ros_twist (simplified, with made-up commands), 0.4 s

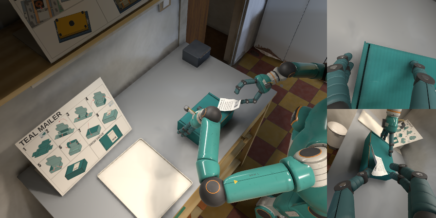R 427 -24 970, 46 79 -41, 72 -6 69, 37, tips 0 -29 145, 12 26 146, -12 26 146. L 543 199 909, 51 -19 -84, 5 -97 25, 126, tips 0 74 145, 12 -73 147, -12 -73 147. Base. Camera 137 852 2008, 40 -46 -80, -76 -64 -1

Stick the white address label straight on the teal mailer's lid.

right_twist: {linear: {x: -0.010, y: -0.069, z: 0.017}, angular: {x: -0.01, y: -0.01, z: 0.22}}
right_gripper: {position: 0.043}
right_thumb: {thumb_x: 0.000, thumb_y: -0.004, thumb_z: 0.000}
right_index: {index_x: 0.000, index_y: 0.002, index_z: 0.000}
right_middle: {middle_x: 0.000, middle_y: 0.002, middle_z: 0.000}
left_twist: {linear: {x: 0.000, y: 0.000, z: 0.000}, angular: {x: 0.00, y: 0.00, z: 0.00}}
left_gripper: {position: 0.116}
left_thumb: {thumb_x: 0.000, thumb_y: 0.000, thumb_z: 0.000}
left_index: {index_x: 0.000, index_y: 0.000, index_z: 0.000}
left_middle: {middle_x: 0.000, middle_y: 0.000, middle_z: 0.000}
cmd_vel: {linear: {x: 0.000, y: 0.000}, angular: {z: 0.000}}
